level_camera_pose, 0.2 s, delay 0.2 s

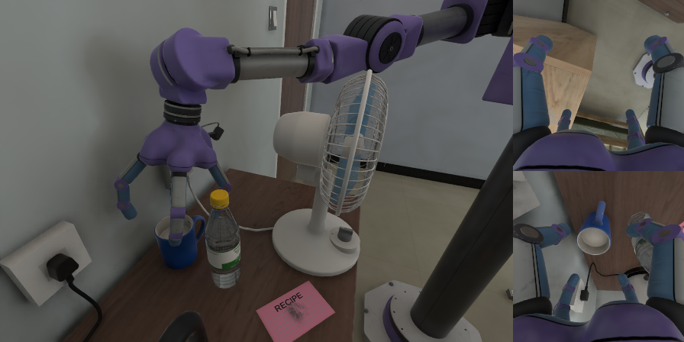R -157 321 377, -18 97 -14, 28 -9 -95, 135, tips 0 -77 179, 77 0 179, 0 77 179, -77 0 179. L 441 395 -95, 0 100 0, -70 0 71, 195, tips 0 110 179, 110 0 179, 0 -110 179, -110 0 179. Camera 1287, 0 52 85, 100 -1 0
R461580344482597486528491405135t500500500i500500500m500500500r500500500 L610599226500600500430500571195t500500500i500500500m500500500r500500500

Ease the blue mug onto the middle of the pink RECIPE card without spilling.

R459593345481595476525481405120t500507500i491500500m500491500r509500500
